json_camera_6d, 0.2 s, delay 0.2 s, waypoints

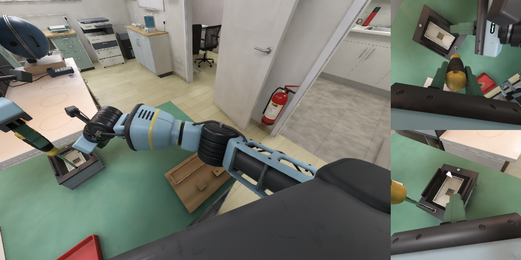R -405 56 470, -77 37 52, 11 -72 69, 0. L -416 26 339, 0 69 72, 92 28 -27, 33. Base. Head -18 47. Camera 498, 0 -69 -73
{"right": {"position": [-0.405, 0.056, 0.470], "rotation": [-0.625, -0.588, -0.514, 0.112, -0.719, 0.686], "gripper": 0.000}, "left": {"position": [-0.416, 0.026, 0.339], "rotation": [0.390, -0.664, 0.638, 0.921, 0.283, -0.268], "gripper": 0.033}, "base": [0.000, 0.000, 0.000], "head": [-0.312, 0.816]}

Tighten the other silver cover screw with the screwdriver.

{"right": {"position": [-0.406, 0.055, 0.469], "rotation": [-0.624, -0.588, -0.515, 0.112, -0.720, 0.685], "gripper": 0.000}, "left": {"position": [-0.420, 0.027, 0.343], "rotation": [0.969, -0.177, 0.169, 0.245, 0.701, -0.670], "gripper": 0.000}, "base": [0.000, 0.000, 0.000], "head": [-0.309, 0.817]}
